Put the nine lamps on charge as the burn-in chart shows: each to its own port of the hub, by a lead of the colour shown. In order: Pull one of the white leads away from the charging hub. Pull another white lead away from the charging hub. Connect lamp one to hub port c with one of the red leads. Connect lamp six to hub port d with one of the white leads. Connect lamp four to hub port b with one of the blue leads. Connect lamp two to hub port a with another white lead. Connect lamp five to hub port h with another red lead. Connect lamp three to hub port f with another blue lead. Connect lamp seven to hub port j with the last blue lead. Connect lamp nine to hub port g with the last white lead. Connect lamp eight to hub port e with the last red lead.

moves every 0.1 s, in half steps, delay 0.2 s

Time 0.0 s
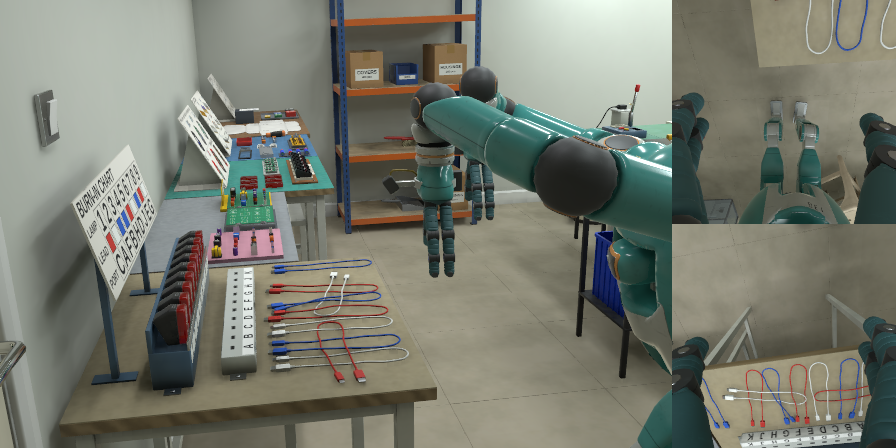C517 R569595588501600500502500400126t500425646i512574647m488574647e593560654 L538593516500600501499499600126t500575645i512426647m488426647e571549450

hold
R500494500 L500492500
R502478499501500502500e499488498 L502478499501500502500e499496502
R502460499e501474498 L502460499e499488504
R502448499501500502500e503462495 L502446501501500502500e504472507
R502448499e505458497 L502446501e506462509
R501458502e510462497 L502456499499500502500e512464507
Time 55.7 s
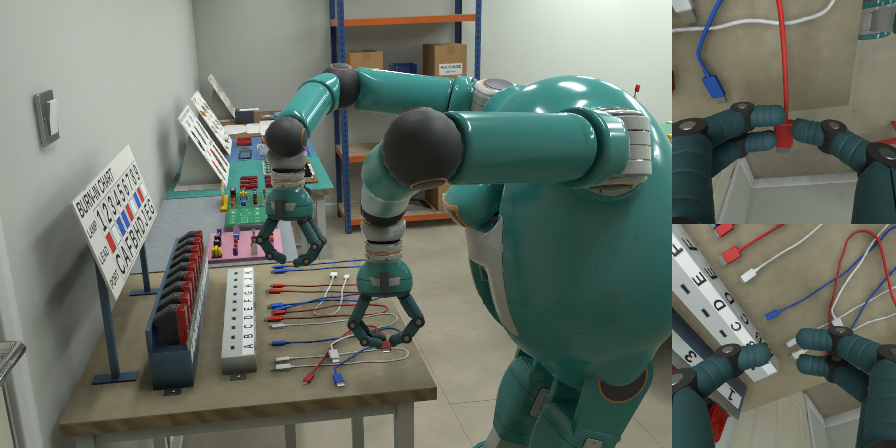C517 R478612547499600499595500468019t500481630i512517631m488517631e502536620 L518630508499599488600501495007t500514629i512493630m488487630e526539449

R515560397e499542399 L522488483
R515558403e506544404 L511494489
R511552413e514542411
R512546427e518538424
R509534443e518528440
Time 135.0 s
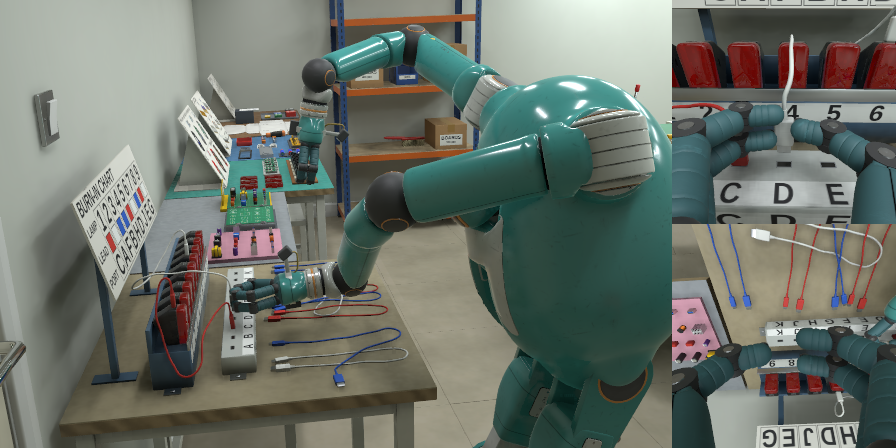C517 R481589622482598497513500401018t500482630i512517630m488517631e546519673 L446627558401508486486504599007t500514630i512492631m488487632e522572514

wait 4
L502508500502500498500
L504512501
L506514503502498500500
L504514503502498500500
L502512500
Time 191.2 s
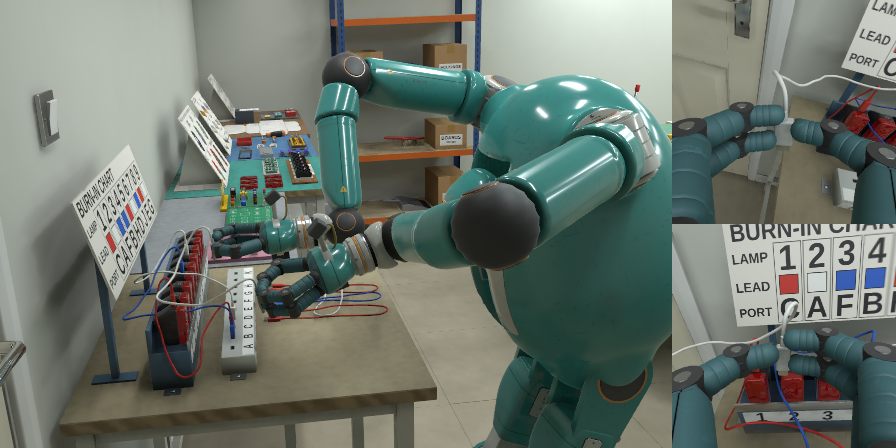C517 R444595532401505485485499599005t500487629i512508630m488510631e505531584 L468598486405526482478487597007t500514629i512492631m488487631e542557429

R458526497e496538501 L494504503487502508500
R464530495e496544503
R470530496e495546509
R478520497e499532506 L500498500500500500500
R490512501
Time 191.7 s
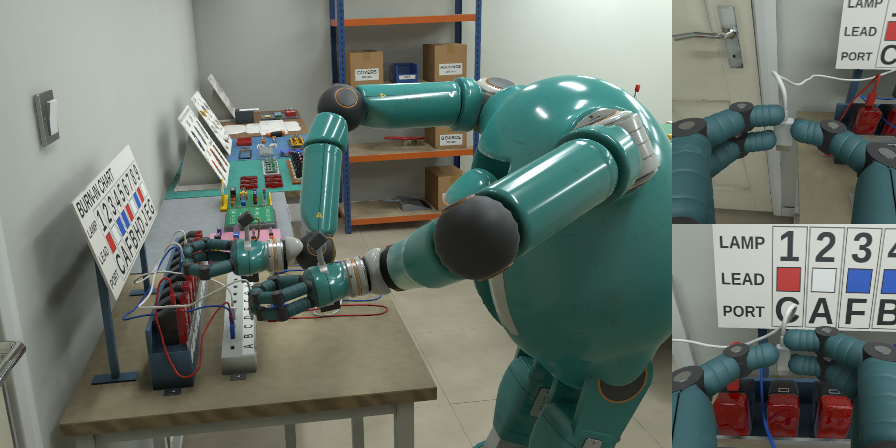C517 R431602531401500485486493599005t500487629i512508630m488511631e502545586 L466600487402512482482505598007t500514629i512492631m488487631e539561432

R498502500
hold
hold
hold
hold
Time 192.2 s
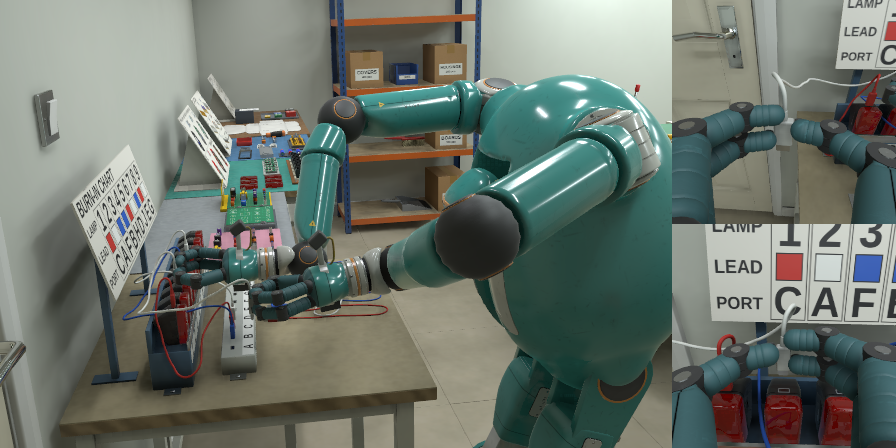C517 R428605530401500485485493599005t500487629i512508630m488511631e502550587 L466600487402512482482505598007t500514629i512492631m488487631e539561432

hold
R502506500500502500500
R502514502498504502500
R502516502498504502500
R502514500
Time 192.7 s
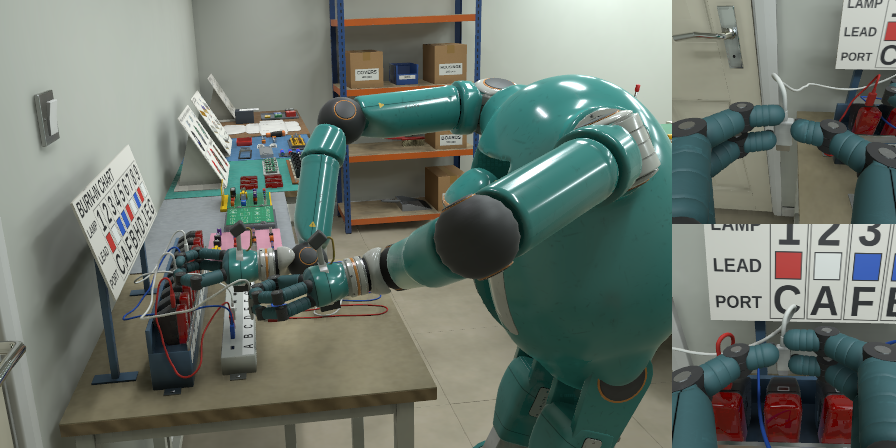C517 R428606530401499486486493599005t500487629i512508630m488511631e502550586 L466600487402512482482505598007t500514629i512492631m488487631e539561432

R502512500
R500512500
R500508500
R500506500
R500504500
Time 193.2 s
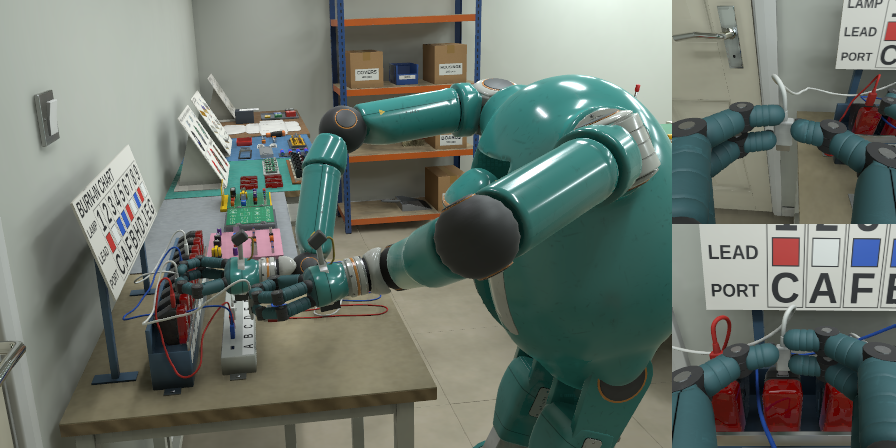C517 R429610531401499488488494599005t500487629i512508630m488511631e503554585 L466600487402512482482505598007t500514629i512492631m488487631e539561432

hold
hold
hold
R498506500500494500500
R500508502
R502510502500502502500
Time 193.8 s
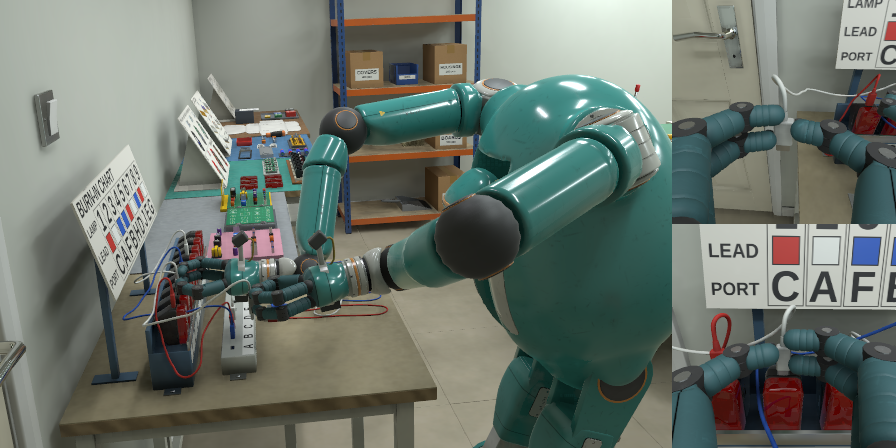C517 R429610531401498488488494599005t500488629i512508630m488511631e503555585 L466600487402512482482505598007t500514629i512492631m488487631e539561432

R502512500500508502500
R500514500500510498500
R500514500501506494500 L498500500
R500516500501498492500
R500518502501492496500
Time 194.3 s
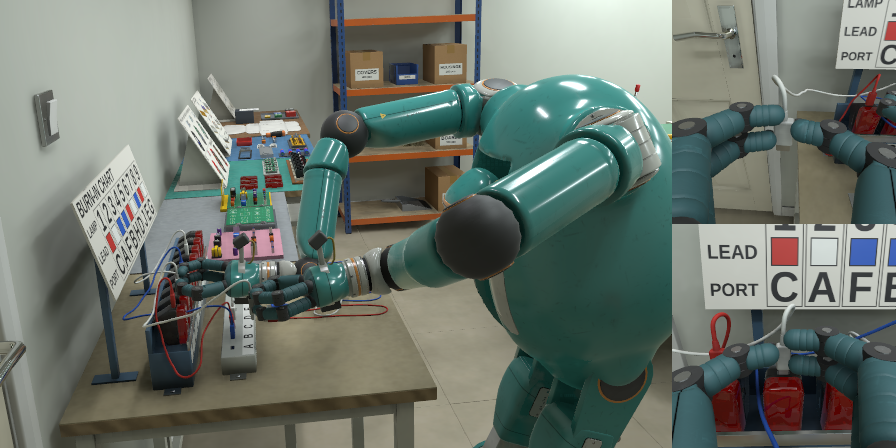C517 R429610531401497490490494599005t500488629i512508630m488511631e503556584 L466600487402512482482505598007t500514629i512492631m488487631e539561432

R500520502500490500500
hold
R502522500502502498500
R502520500502506498500
hold
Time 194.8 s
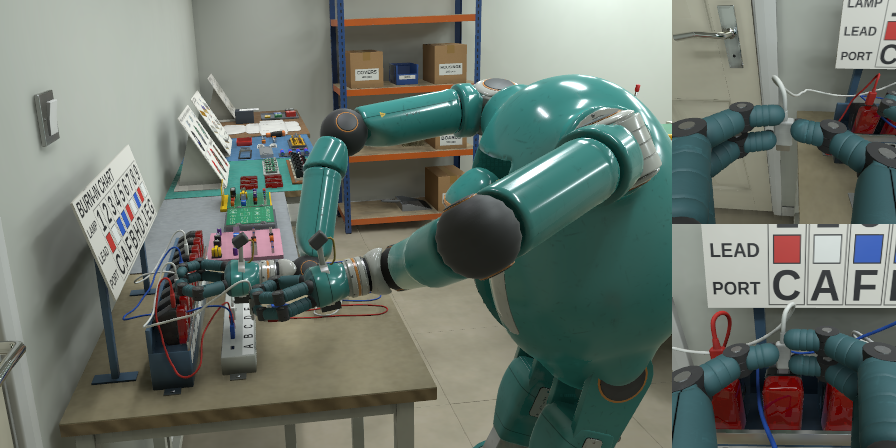C517 R429610531401497486486495599005t500488629i512508630m488511631e503556585 L466600487402512482482505598007t500514629i512492631m488487631e539561432

hold
hold
hold
R500504500t500507496i500495497m500493497
R500502500t500500501i500499500m500499500
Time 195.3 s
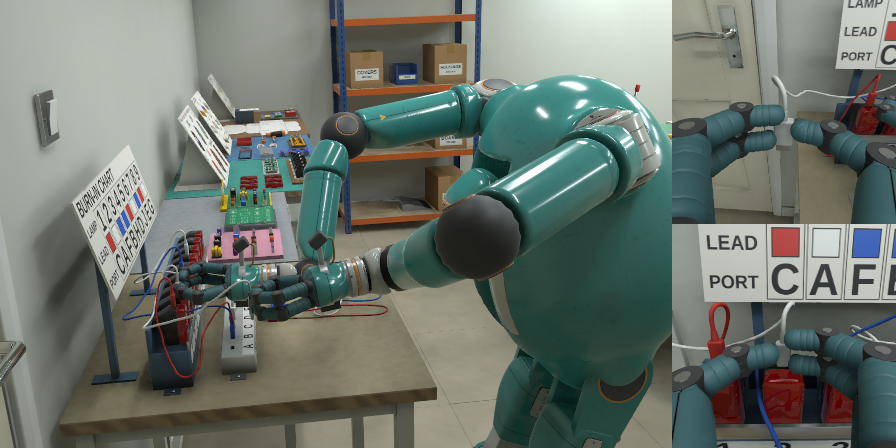C517 R429612531401498488488494599005t500488629i512508630m488510631e503557584 L466600487402512482482505598007t500514629i512492631m488487631e539561432

R500500500t500498500i500502500m500501500
R502500500t500497500i500503500m500503500
Rt500496500i500505500m500505500
R504500501t500495500i500507500m500507500
R512498502t500497500
R520494503m500503500
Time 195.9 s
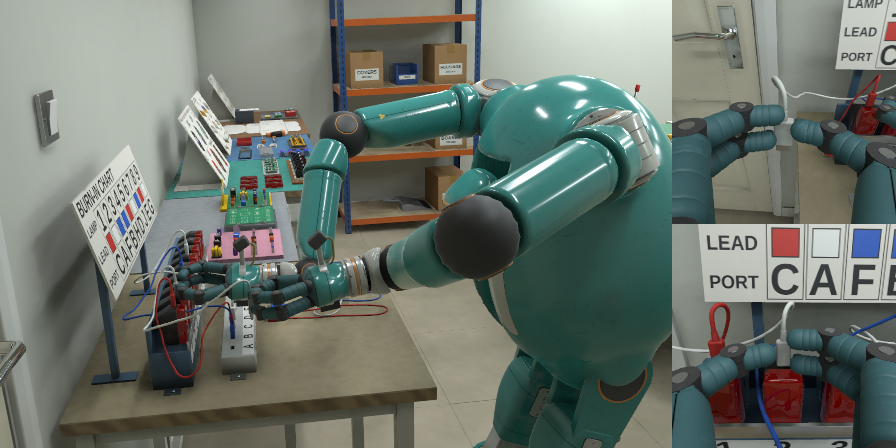C517 R429612531401498488488494599010t500485630i512511630m488513631e503556585 L465600487402512482482505598007t500514629i512492631m488487631e539561432

R530490504i500502501
R538490505
R543486510498500498500 L500502502
R544482518495500495500i500501500 L499504506
R544476530491500491500 L496506512
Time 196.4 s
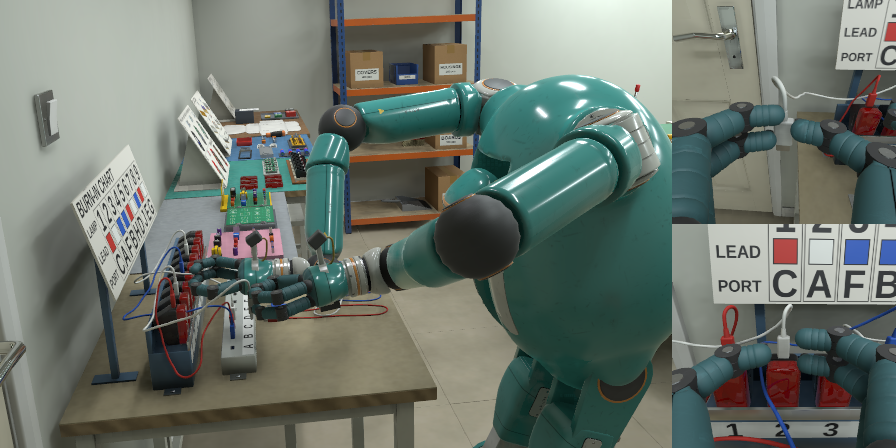C517 R436610531401498488488494599019t500482629i512517631m488518631e502553586 L465599487402512482482505598007t500514629i512492631m488487631e539561432

R545472538488500486500 L496508516
R544470546484502484500 L495508522
R544470550480502481500 L494510528
R542472550477502479500 L494512531
R538474551475504477500 L494514533
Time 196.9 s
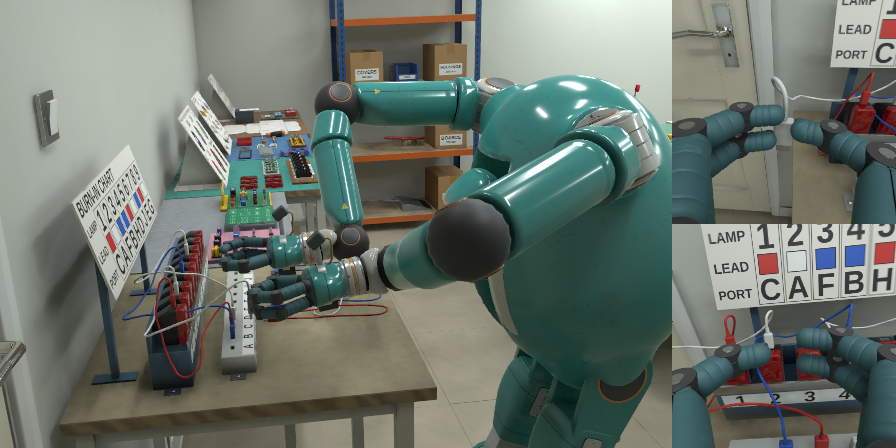C517 R448603540401507488488505599019t500482630i512517631m488518631e501542597 L465601491402512482482505598007t500514629i512492631m488487631e537563435

R532480551465508473500 L491514537e475512535
R528482552452514467500 L491514539
R525484556439522460500e521480600 L491516541
R523482557429530454500e530482607 L491518541
R521484559422540449500e539488606 L489518541
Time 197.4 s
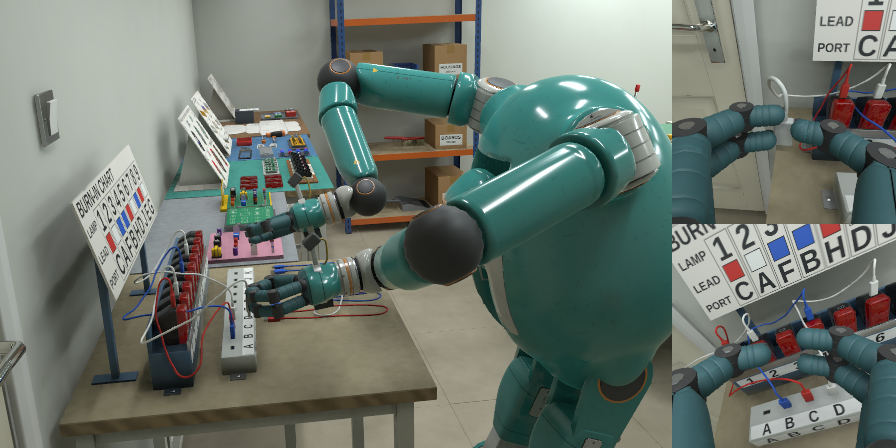C517 R458597553404526489497532595019t500482630i512517631m488518631e502533619 L463604499402512482482505598007t500514629i512492631m488487631e531567444

R519486559418548447500e543490600 L489520541498500498500
R519484555422556449500 L489518541
R519488553426562450500 L491520539
R520488545435564453500 L489520535
R523490539445564457500 L490522533
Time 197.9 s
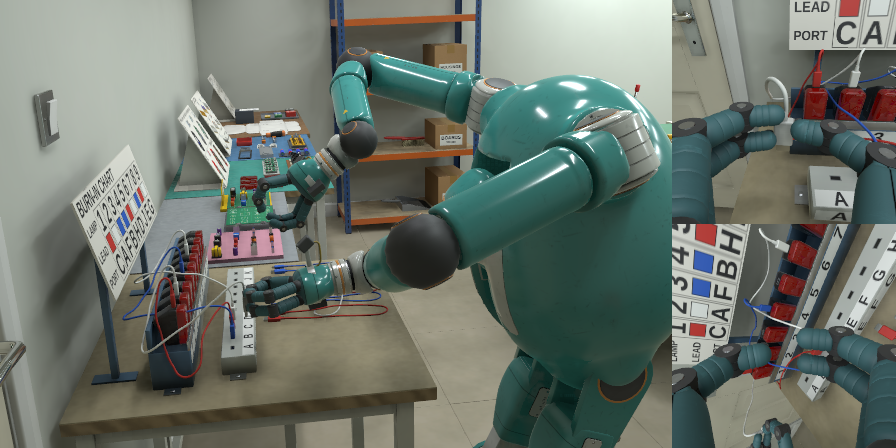C517 R465593570423563491557574536019t500482630i512517631m488518631e513529646 L459610512403512481482506598007t500514629i512492631m488487631e526573455

R526492534453566460500 L490522531
R528494532457566462500 L490520527
R530496530462568463500e519490521 L489522521
R532496530466572463500e516488514 L487524519502500500500
R531496528470572466500e515492512 L486528518
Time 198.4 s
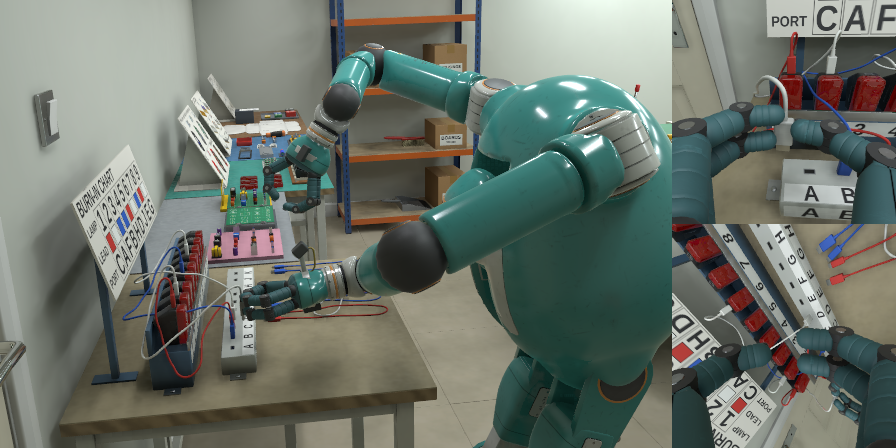C517 R472590581448585493578544456019t500482630i512517631m488518631e521528657 L456615521403512481482506598007t500514629i512492631m488487631e524578464

R529496524476570469500 L484530516502500500500
R527496522482564471500 L482530514502500500500
R526500517487556476500 L484532512504500499500
R520500515490546481500 L487526508
R515498510494534487500 L489518507
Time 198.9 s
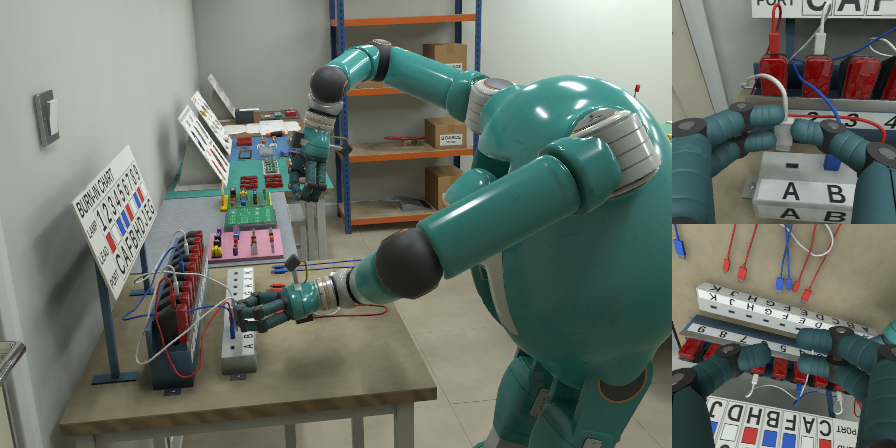C517 R481589588471596496543509410019t500482630i512517631m488518631e525526660 L453622525403512481481504598007t500514629i512492631m488487631e524583471

R507498505497518494500 L496510503
R502500500 L500504502
hold
hold
hold
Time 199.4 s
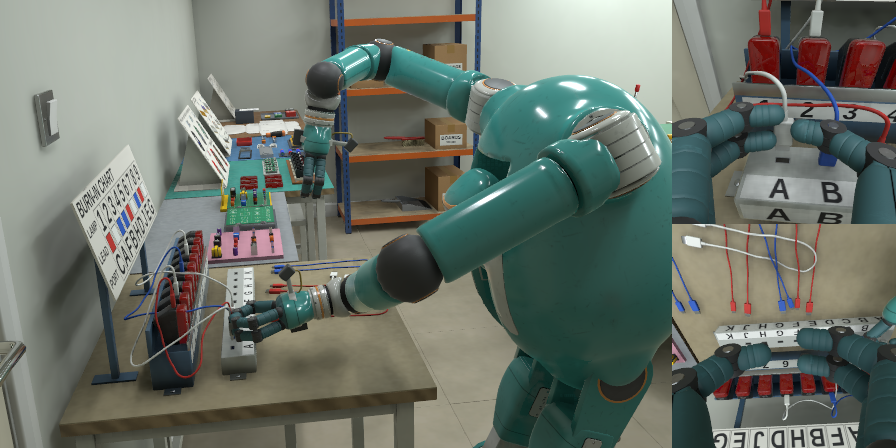C517 R485589591483598497513500401019t500482630i512517631m488518631e526526661 L450627527403513481481503598007t500514629i512492631m488487631e524585474

L498506500502502500500
L498512500
L498516498500502500500
L498514500
L498512500502502500500
L500510500
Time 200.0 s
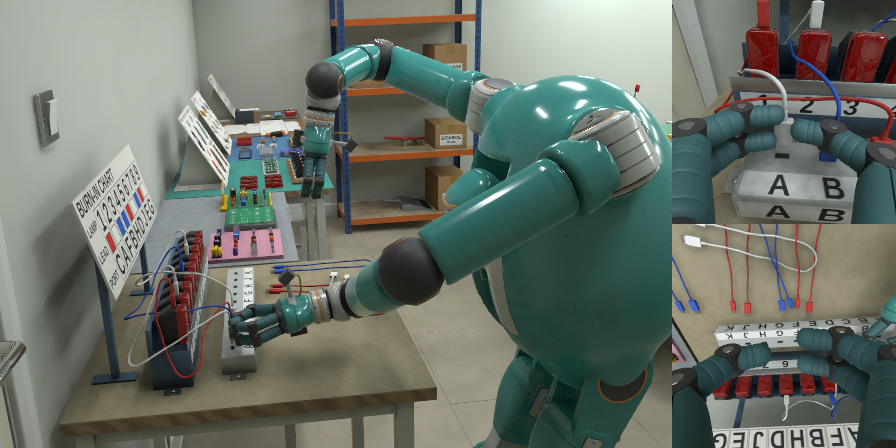C517 R485589591483598497513500401019t500482630i512517631m488518631e526526661 L450629527402513483483502598007t500514629i512492631m488487631e525586474

L500510498
L500510498
hold
hold
hold
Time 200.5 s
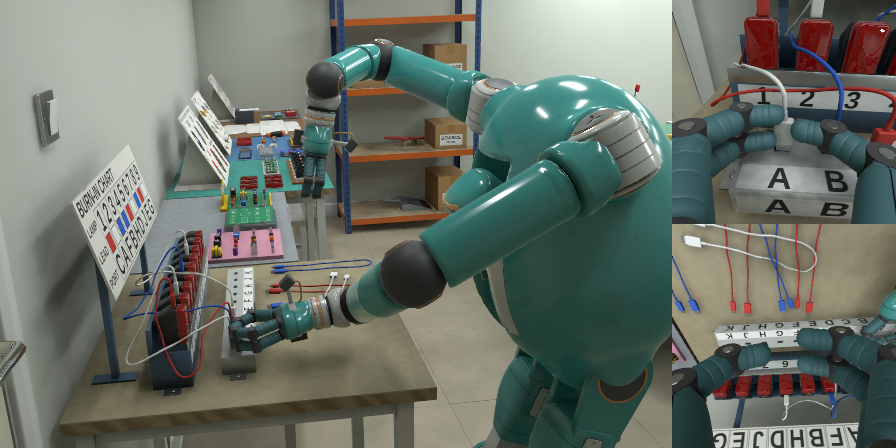C517 R485589591482598497513500401019t500482630i512517631m488518631e526526661 L450631527402513484484501599007t500514629i512492631m488487631e525587474

L498506500498502500500
L498506500498506500500
L500508500500504500500
L502510500500496502500
L502512500500492502500
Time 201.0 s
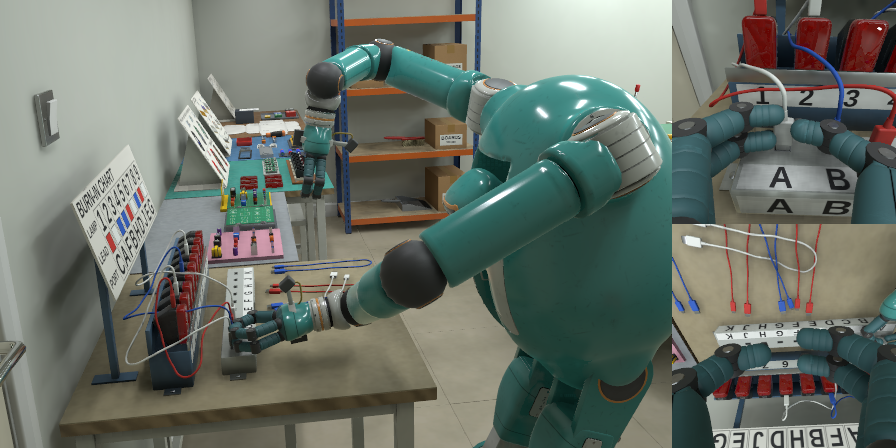C517 R485589591483598497513500401019t500482630i512517631m488518631e526526661 L449632527402513486486502599007t500514629i512492631m488487631e525587473

L500514500500490498500
L498514500501494494500
L498516500501502494500
L498518500501508496500
L500518500500510500500
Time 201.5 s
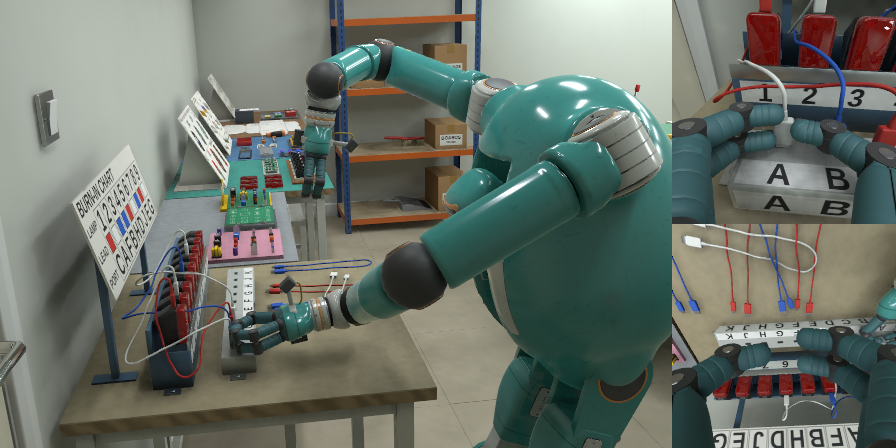C517 R485589591482598497513500401019t500482630i512517631m488518631e526526661 L450633527403513481481502598007t500514629i512492631m488487631e526589476

hold
L500514500500498500500
L500514500500494498500
hold
hold
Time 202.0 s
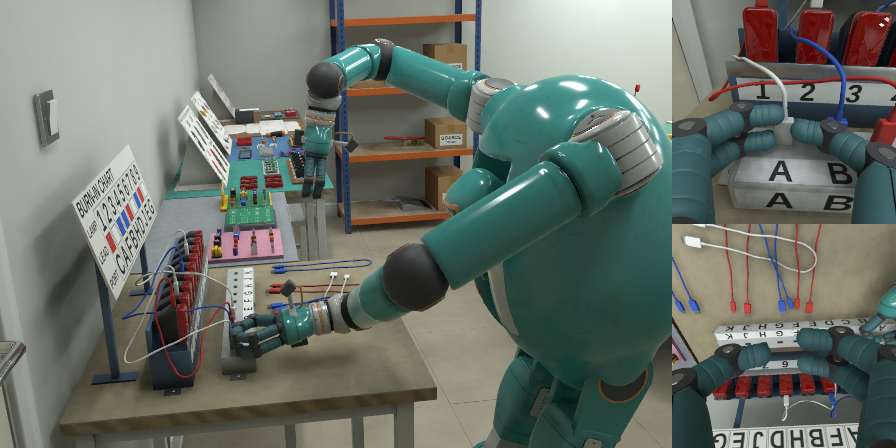C517 R485589591482598497513500401019t500482630i512517631m488518631e526526661 L450634527402512484484501599007t500514629i512492631m488487631e526589474

L498508500
L498502500t500490494i500507495m500509495
L500500500t500499498i500497498m500501498
Lt500505500i500491499m500496499
L502498500t500506501i500490500m500495500
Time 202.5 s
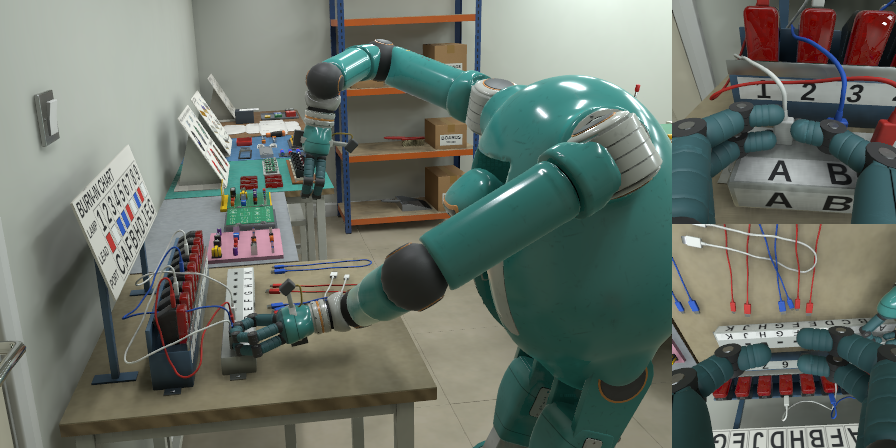C517 R485589591483598497513500401019t500482630i512517631m488518631e525526661 L450634527402513483484501599007t500514629i512492631m488487631e526589475

L506498501t500506501i500490501
L512496502t500502500i500496501
L520496503
L529492506i500501500
L537488507
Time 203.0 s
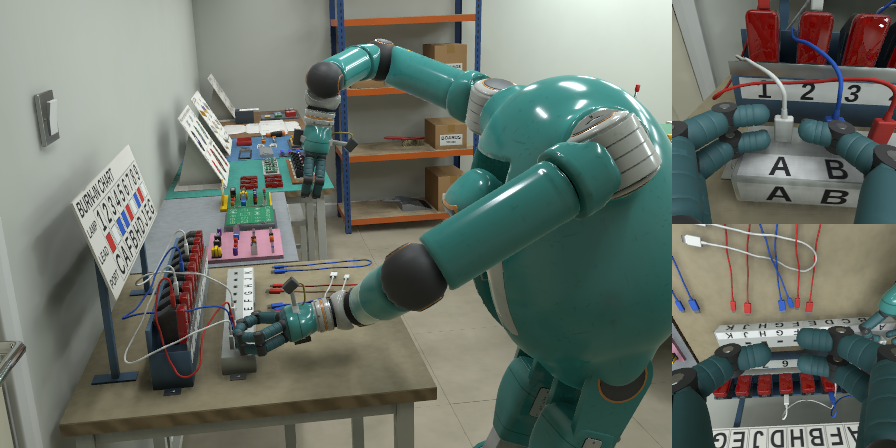C517 R485589591482598497513500401019t500482630i512517631m488518631e526526661 L452633527402513483483501599021t500520629i512481630m488482631e526588474

L538482501502500500500
L535474492504500499500
L534462484511498495500
L535454476515496492500
L536450468519496490500
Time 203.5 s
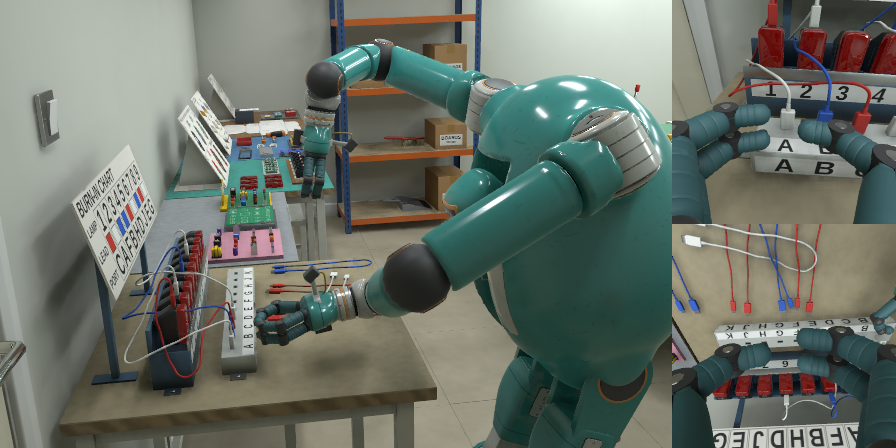C517 R485589591482598497513500401019t500482630i512517631m488518631e526526661 L461628527402514484484500599020t500519629i512482630m488482631e526587470

L535448464522494489500
L533450464526494487500
L531454464530492488500
L529458461538486485500
L528460459551480482500
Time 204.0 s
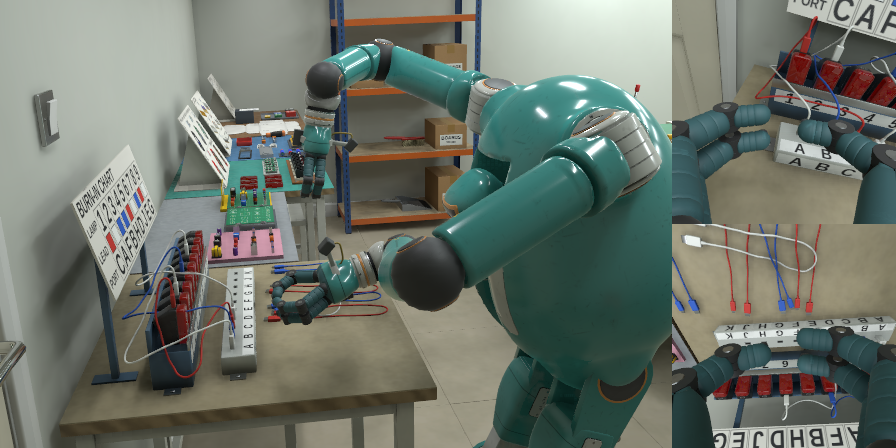C517 R485589591482598497513500401019t500482630i512517631m488518631e526526661 L471613518405528484478480595020t500519629i512482630m488482631e528580456

L526460457565472482500
L524460455575462480500
L522460454582452476500
L522462454584442477500
L520466456582436476500
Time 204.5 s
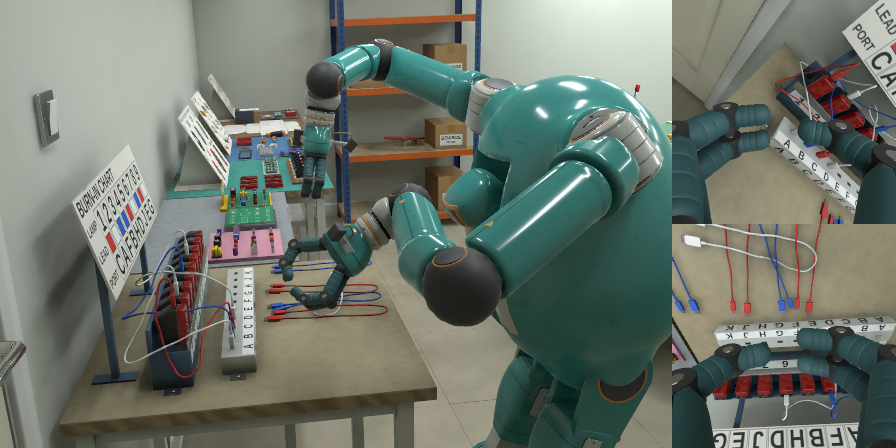C517 R485589591482598497513500401019t500482630i512517631m488518631e526526661 L479602506417554486449438560020t500519629i512482630m488482631e537579442

L520470458576432476500e510496485
L521474464566430476500e499456476
L520476470557432477500e500438472
L521480475551432478500e502432470
L523486477547432478500e506430469
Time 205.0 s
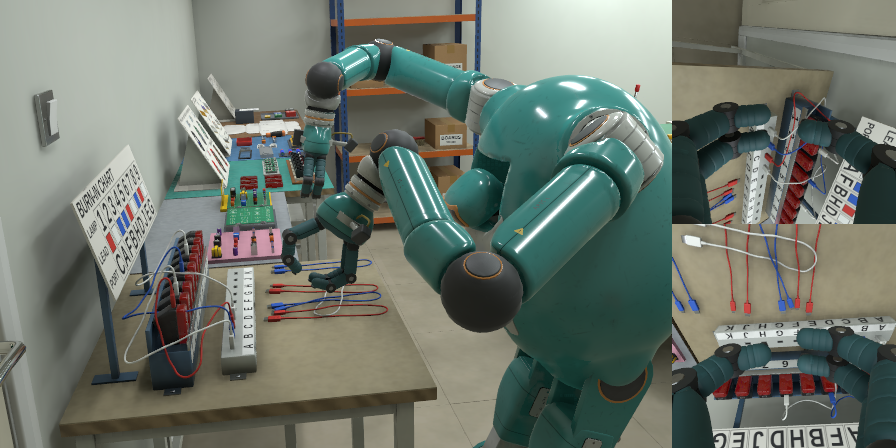C517 R485589591482598497513500401019t500482630i512517631m488518631e526526661 L485595496438578489425437479020t500519629i512482630m488482631e541579436

L523488479543430479500e510428471
L523488481539428479500e514424474
L524488483535426478500e513432479
L524490483529428478500e512458487
L522492485523436479500e509466491
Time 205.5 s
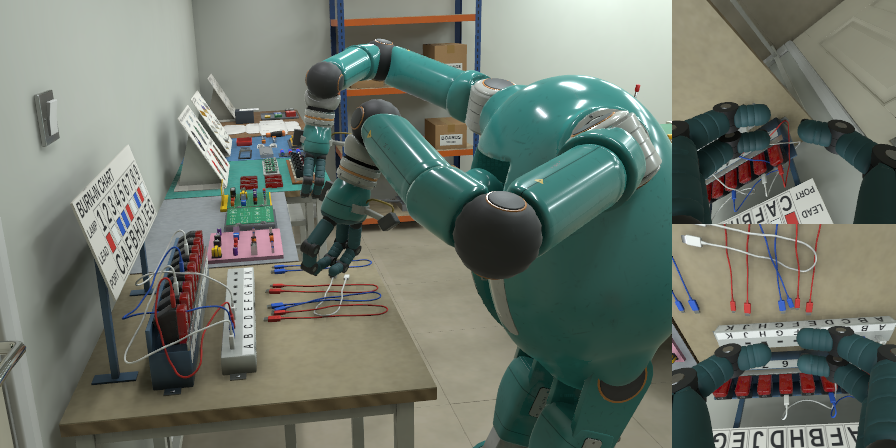C517 R485589591482598497513500401019t500482630i512517631m488518631e526526661 L492591490461592494453474415020t500519629i512482630m488482631e544559428

L518494488518444482500e509474491
L515498492514456486500
L511496495509468491500
L504498497505482495500
L502500498500494498500
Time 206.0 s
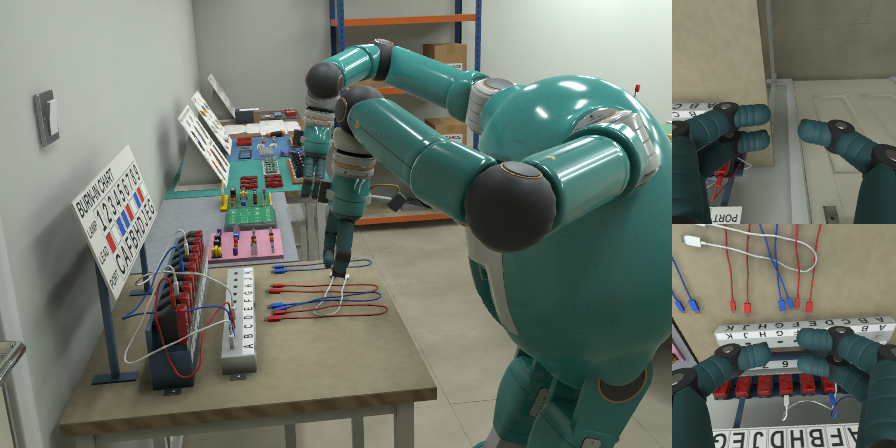C517 R485589591483598497513500401019t500482630i512517631m488518631e526526661 L498589486481598498508499400020t500519629i512482630m488482631e546551425

L500500500
hold
hold
B500497500
B500491500
B500485500
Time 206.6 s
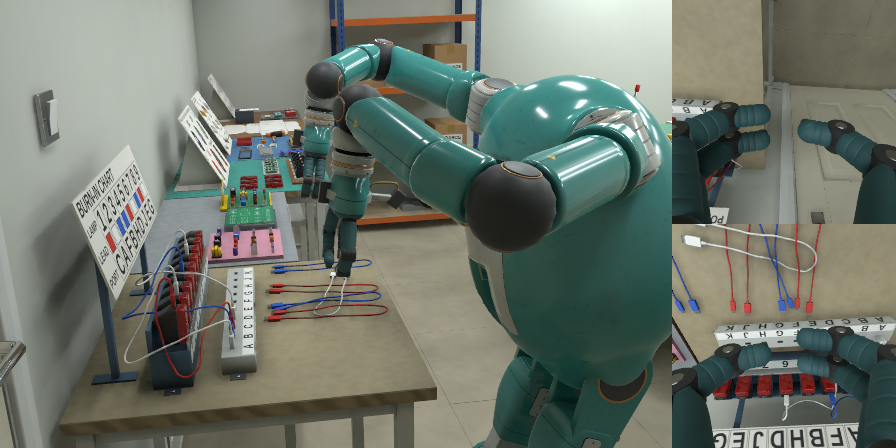C517 R485589591482598497513500401019t500482630i512517631m488518631e526526661 L499589486483598498514500401020t500519629i512482630m488482631e546551425

L499500506 B500480499
B500475499
B500471500
B501468500
B501466499
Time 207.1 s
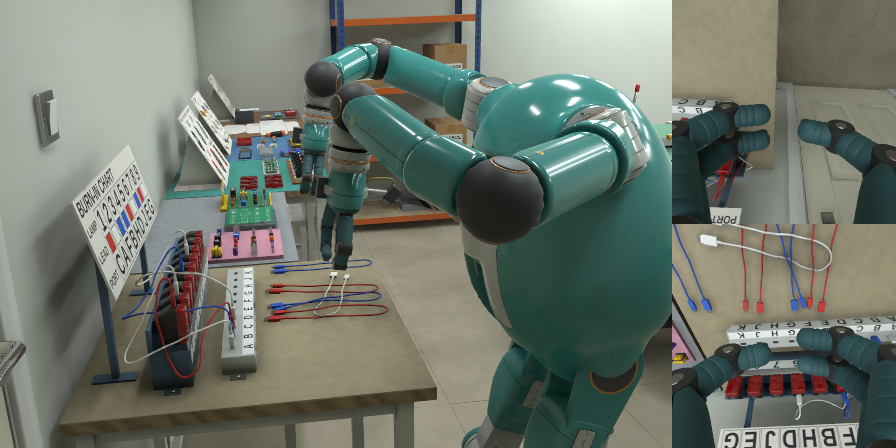C517 R484589600482598498513500401019t500482630i512517631m488518631e525526670 L498589495483598498513500401020t500519629i512482630m488482631e545551434

B500465499
B500466499
B500467500
B500470500
B500474499
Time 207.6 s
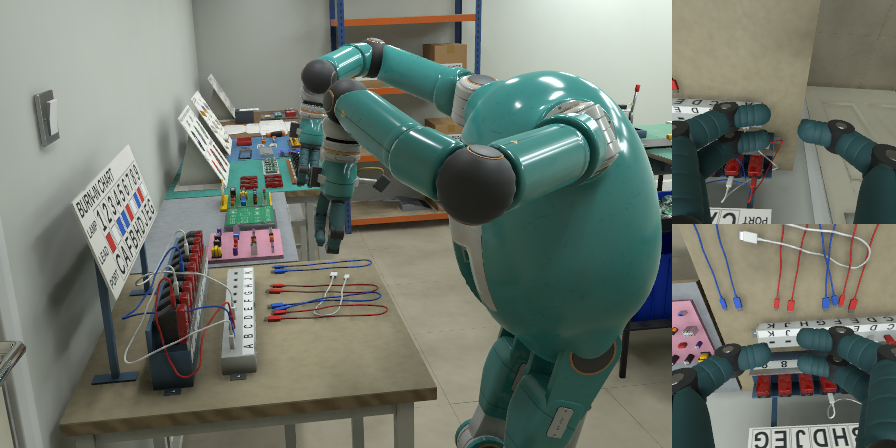C517 R482589619483598497513500401019t500482630i512517631m488518631e522526688 L495589514483598498513500401020t500519629i512482630m488482631e542551453

B501478499
B501483500
B500488500
hold
hold
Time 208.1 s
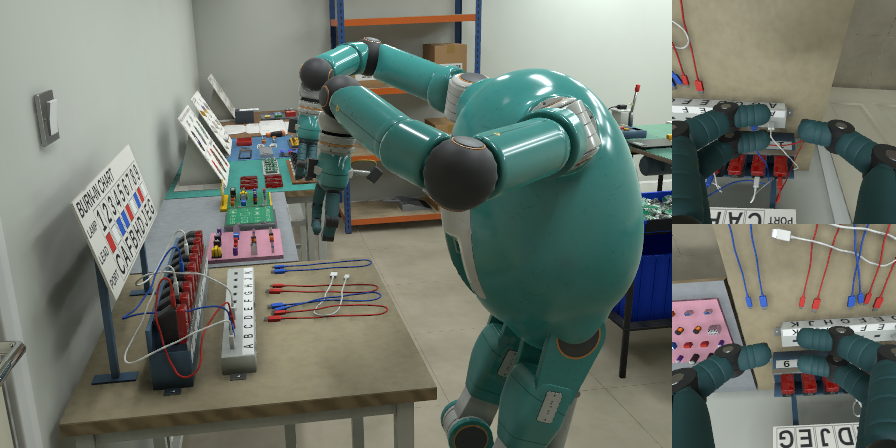C517 R480589633482598497513499401019t500482630i512517631m488518631e521526702 L493589528483598497513500401020t500519629i512482630m488482631e540551466

hold
hold
hold
hold
hold
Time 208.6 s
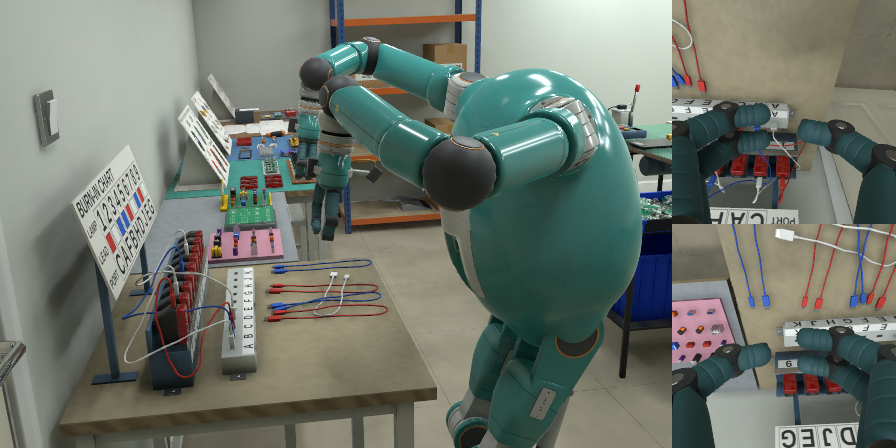C517 R480589633482598498513500401019t500482630i512517631m488518631e521526703 L493589528483598498513500401020t500519629i512482630m488482631e540551467

hold
R494506497500500498500 L478518530500502498500t500501500i500499500m500499500
R489512495500500496500 L458538561
R483520494501502494500 L443552582500502496500
R481520494501502494500 L439556587500502498500
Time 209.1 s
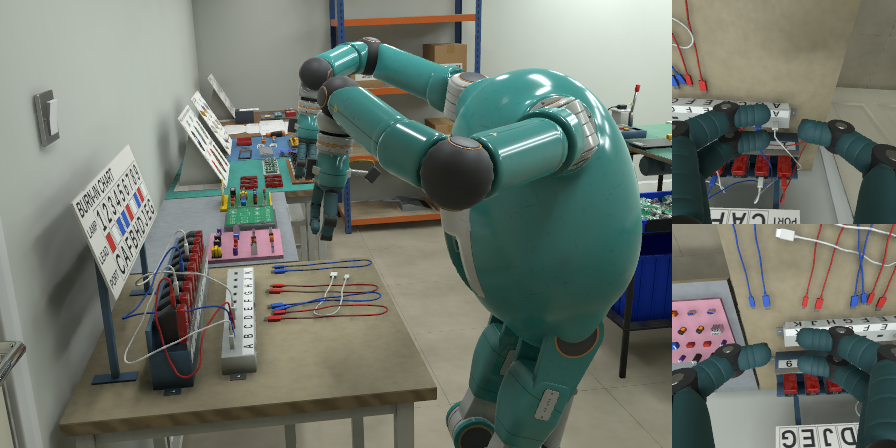C517 R480589633483598497513500401019t500482630i512517631m488518631e520526703 L492589529483598498513500401020t500519629i512482630m488482631e537552470

R481522492501500494500 L439562587500504498500
R481522490501500494500 L441564585
R479526489501502492500 L446566578502502498500
R477526491501502492500 L453566567
R479524491501500494500 L463566554500502500500
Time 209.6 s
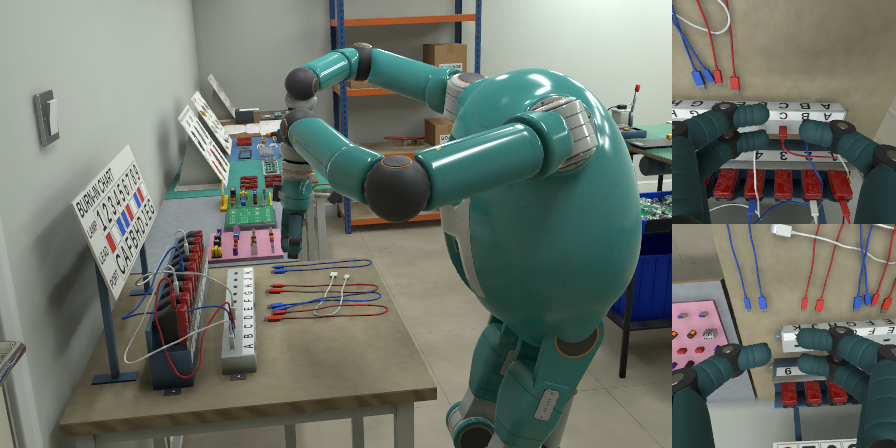C517 R474595631489599498512500401019t500482630i512517631m488518631e515529698 L475607554487599498510500401022t500520629i512481631m488481631e520562492

R481522490501500494500 L470566545
R483522490501502494500 L475566537
R483520492501502494500 L478564530
R487514494 L483552522
R490510497500500498500 L490538515
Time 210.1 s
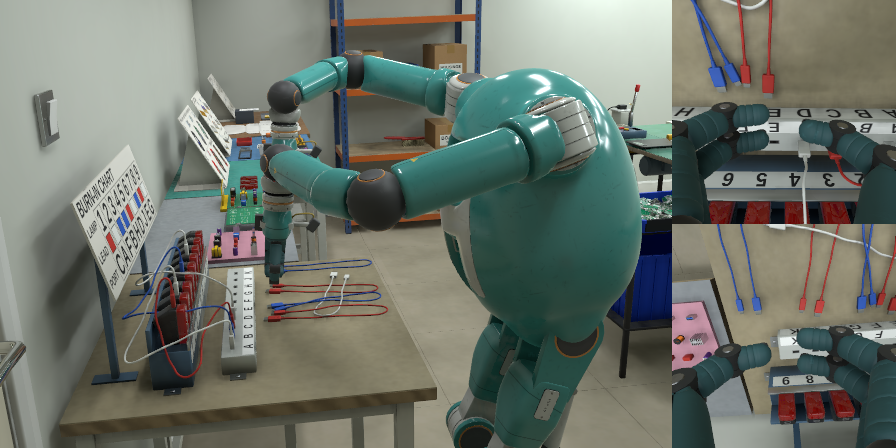C517 R469602628496600499510500401019t500482630i512517631m488518631e509534692 L465625569488599498509500400022t500520629i512481631m488481631e515570508

R494504499 L495520507
hold
hold
hold
L504522499508504501500
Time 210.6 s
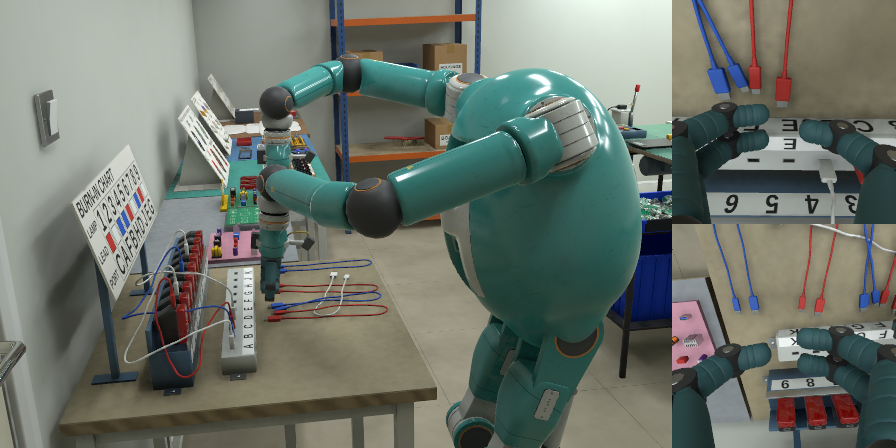C517 R467604628498600500510500401019t500482630i512517631m488518631e508535690 L463634573488599499509500400022t500520629i512481631m488481631e515574514

L508544499514504502500
L510550499514504502500
L506542499510504501500
L504530499506502499500
R500500500 L502520500
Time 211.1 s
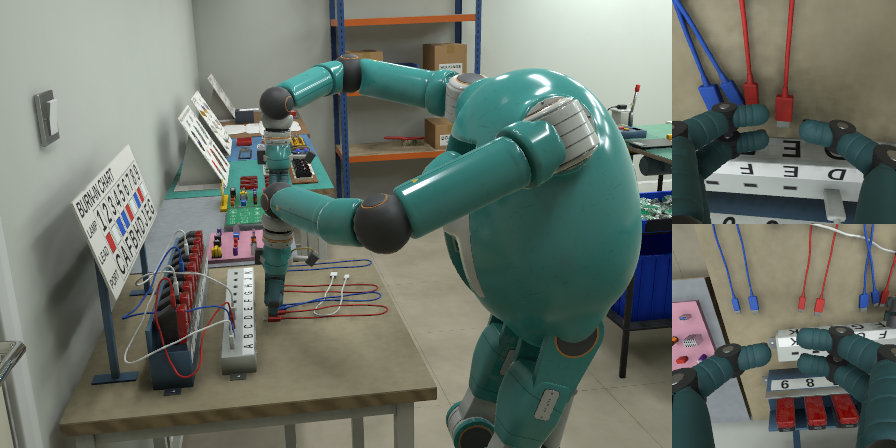C517 R467604627498600500510500401019t500482630i512517631m488518631e508535690 L464642573487599508506508401022t500520629i512481631m488481631e517580510

L500514500
L500508498
L501502488
L501502476e505494478
L501500472
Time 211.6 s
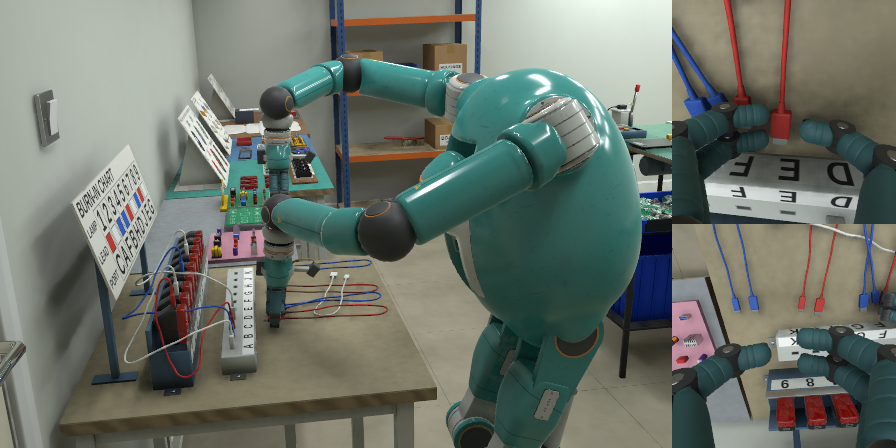C517 R467604628498600500510500401019t500482630i512517631m488518631e508535690 L464646572488599509506510401022t500520629i512481630m488481631e519583509

L501500474
L504502486496500500500
L504504497490500501500
L505504505486500500500
L507504505486498498500
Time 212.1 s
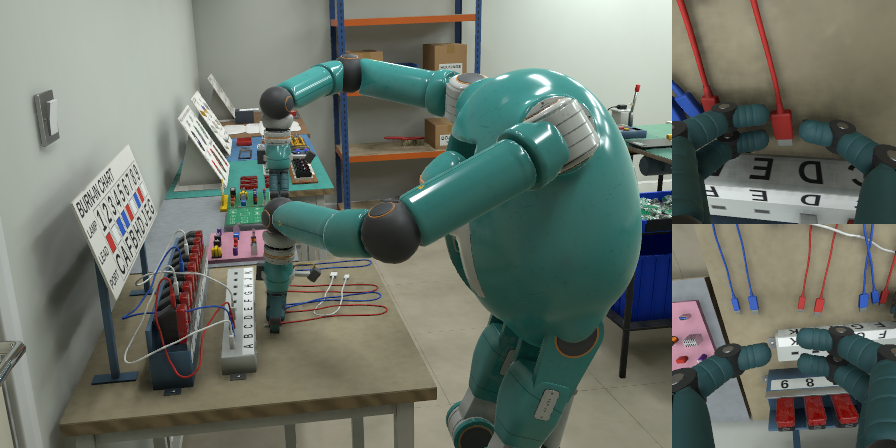C517 R467604627498600500510500401019t500482630i512517631m488518631e508535690 L465647567487599507506508400022t500520629i512481630m488481631e520582504

hold
L502504500498500500500
Li500498502
hold
L502502500500498500500
L502502500500490500500i500497503
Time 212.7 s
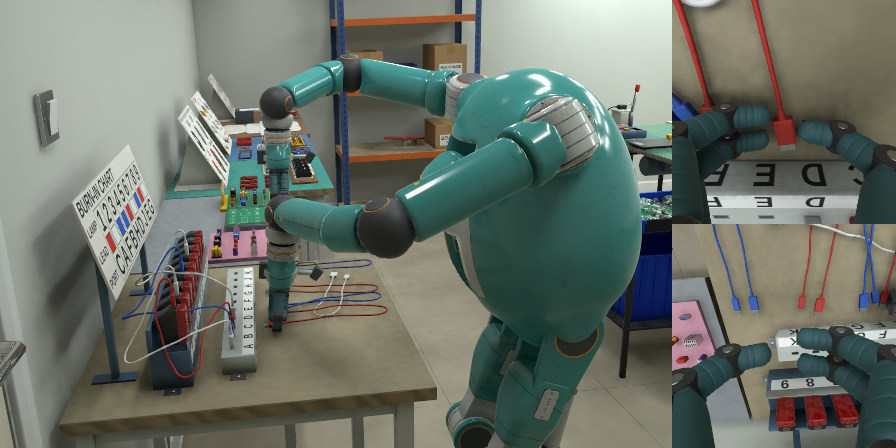C517 R467604627498600500510500401019t500482630i512517631m488518631e508535690 L466647567488599500506501400022t500520629i512482629m488481631e518581508

L504502500500480500500
L504502502500476500500
L501502504500476500500
Li500496503
L500502500
